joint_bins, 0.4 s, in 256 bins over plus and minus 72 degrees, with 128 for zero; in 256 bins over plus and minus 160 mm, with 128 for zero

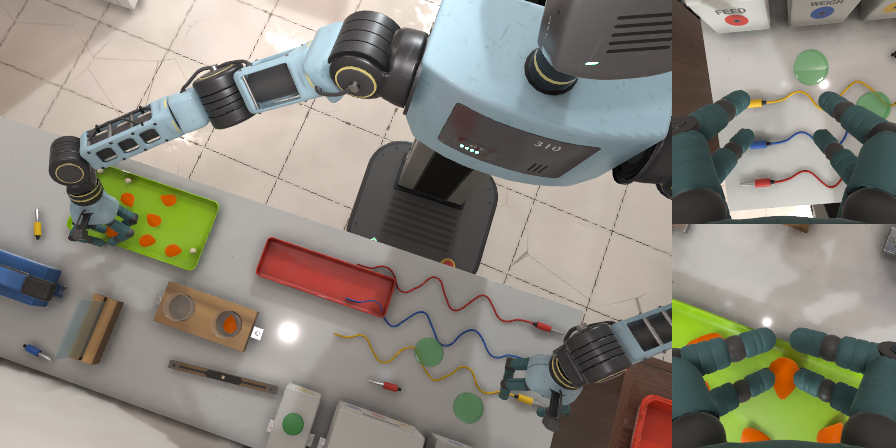R joints 12 50 26 43 65 -75 14, 420 -650 23, 46 18 -87, 36 -93 0, 8, tips 19 -13 108, 19 11 108, -19 15 109, -19 -15 109. L joints 25 50 -36 130 -138 94 -43, 439 198 146, 37 -4 -93, -9 -100 0, 53, tips 18 35 131, 19 -34 131, -19 -34 131, -19 35 131. Torso joints 742. Base. Camera 453 -163 1136, -19 -5 -98, -32 95 1

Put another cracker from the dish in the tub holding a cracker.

125 129 130 134 128 125 132 17 128 128 128 128 128 128 128 128 128 128 128 128 128 128 128 128 128 128 128 122 128 128 128 128 128 128 128 128 128 128 128 128 128 128 128 128
